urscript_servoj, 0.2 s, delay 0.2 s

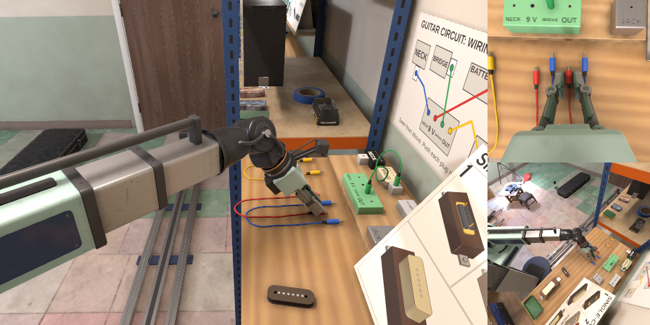R joints 69 88 81 93 -26 -59 46, 238 -727 31, -18 -59 -78, -96 29 0, 18. Torso joints 642. Base. Camera -258 -369 510, 79 -30 -53, -36 -93 -1
servoj([1.2024, 1.5362, 0.081, 0.093, -0.4587, -1.0273, 0.8006])
rq_move(207)
set_torso([0.642])
set_base([0.000, 0.000, 0.0000])

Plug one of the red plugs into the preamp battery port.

servoj([1.2025, 1.5191, 0.082, 0.094, -0.4631, -1.0127, 0.8095])
set_base([0.000, 0.000, 0.0002])
